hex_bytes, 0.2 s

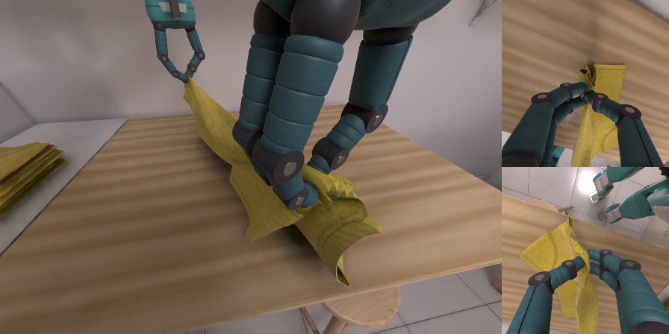R 42 86 93, -1 100 -1, -87 -1 -50, 0, tips 0 -9 143, 12 9 145, -12 9 145. L -156 88 448, -1 100 0, 87 1 49, 0, tips 0 6 142, 12 -6 144, -12 -6 144. Base. Head 35 40. Camera 266, 0 64 77, 100 0 0

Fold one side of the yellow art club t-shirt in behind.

84C7C97F0800800800FFF8008008008008008008008008007B38077DA7FC80C7D9FFF800800800800800800800800800800800800800800
